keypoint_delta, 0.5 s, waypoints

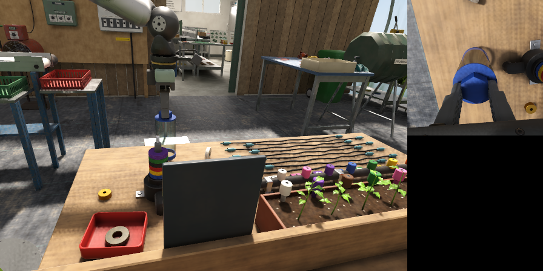R -97 227 639, 0 100 0, 21 0 -98, 32. Camera 397, 2 42 91, 100 -6 0

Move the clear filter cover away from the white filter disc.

R417498493479499478519499523
